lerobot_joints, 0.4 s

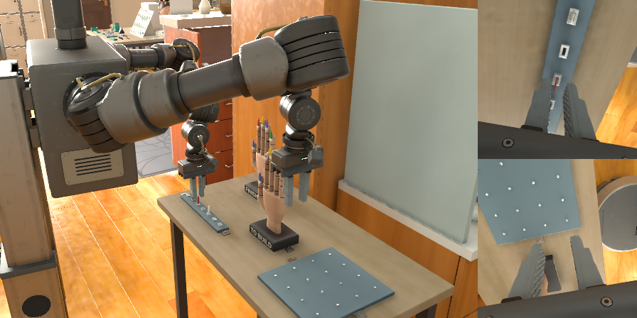R joints 116 37 -121 119 -68 11 71, 465 -270 254, 0 0 -100, -99 -13 0, 30. L joints 87 28 -124 120 -59 -20 95, 386 214 56, 0 0 -100, -99 -13 0, 15. Torso joints 790. Base. Camera -25 -1089 749, 36 85 -39, 92 -40 -1
{"right_j1.pos": 115.6, "right_j2.pos": 37.4, "right_j3.pos": -120.5, "right_j4.pos": 119.4, "right_j5.pos": -67.8, "right_j6.pos": 10.7, "right_j7.pos": 71.0, "right_grip.pos": 27, "left_j1.pos": 86.9, "left_j2.pos": 28.0, "left_j3.pos": -124.4, "left_j4.pos": 120.3, "left_j5.pos": -59.2, "left_j6.pos": -19.6, "left_j7.pos": 94.9, "left_grip.pos": 14, "t1.pos": 790.2, "forward.pos": 0.0, "left.pos": 0.0, "turn_left.pos": 0.0}

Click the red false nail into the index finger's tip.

{"right_j1.pos": 115.6, "right_j2.pos": 37.3, "right_j3.pos": -120.5, "right_j4.pos": 119.3, "right_j5.pos": -67.8, "right_j6.pos": 10.8, "right_j7.pos": 71.0, "right_grip.pos": 27, "left_j1.pos": 85.5, "left_j2.pos": 28.0, "left_j3.pos": -124.7, "left_j4.pos": 119.0, "left_j5.pos": -58.4, "left_j6.pos": -20.6, "left_j7.pos": 93.7, "left_grip.pos": 14, "t1.pos": 790.3, "forward.pos": 0.2, "left.pos": 0.0, "turn_left.pos": 0.0}
